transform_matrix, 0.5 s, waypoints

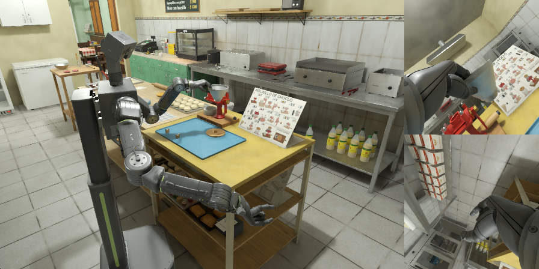R 466 -719 123, 99 -17 0, 0 1 -100, 27, tips 12 12 105, 12 66 106, 6 37 63, -8 34 55, -18 33 50. L 602 201 306, 68 -2 -73, -73 2 -68, 0, tips 12 -35 104, 19 -46 105, 5 -47 105, -9 -36 47, -18 -36 43. Base. Camera 19 -1322 765, 30 86 -42, 94 -34 -3
right matrix: -0.165 0.004 0.986 0.466 -0.986 0.009 -0.165 -0.719 -0.010 -1.000 0.002 0.123; gripper: 0.027; thumb: 0.012 0.012 0.105; index: 0.012 0.066 0.106; middle: 0.006 0.037 0.063; ring: -0.008 0.034 0.055; little: -0.018 0.033 0.050
left matrix: -0.028 -0.729 0.684 0.602 -1.000 0.017 -0.023 0.201 0.005 -0.685 -0.729 0.306; gripper: 0.000; thumb: 0.012 -0.035 0.104; index: 0.019 -0.046 0.105; middle: 0.005 -0.047 0.105; ring: -0.009 -0.036 0.047; little: -0.018 -0.036 0.043
base: 0.000 0.000 0.000

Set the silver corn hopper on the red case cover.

right matrix: -0.165 0.004 0.986 0.466 -0.986 0.009 -0.165 -0.720 -0.010 -1.000 0.003 0.123; little: -0.018 0.033 0.049
left matrix: 0.349 -0.661 0.665 0.676 -0.937 -0.256 0.238 0.352 0.013 -0.706 -0.709 0.358; thumb: 0.014 -0.054 0.095; index: 0.018 -0.037 0.101; middle: 0.005 -0.037 0.100
